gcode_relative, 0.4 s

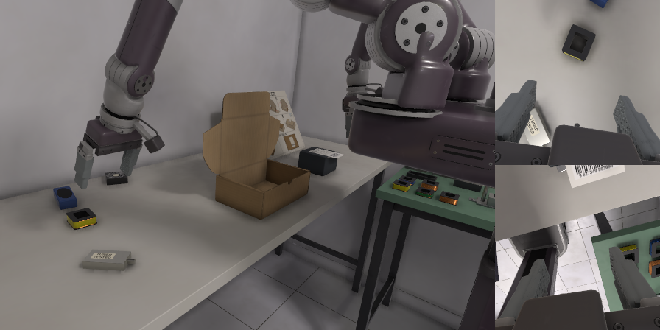R 337 -339 181, -16 0 -99, -1 -100 0, 72. L 521 432 142, 40 8 -91, 18 -98 -1, 92. Base. Camera -105 696 379, 63 -71 -30, -73 -68 7

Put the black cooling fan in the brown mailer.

T1 G91 G1 X0.1 Y0.8 Z0.2
T2 G91 G1 X0.1 Y0.7 Z-0.5
M100 (base) 12.9 39.7 -11.7
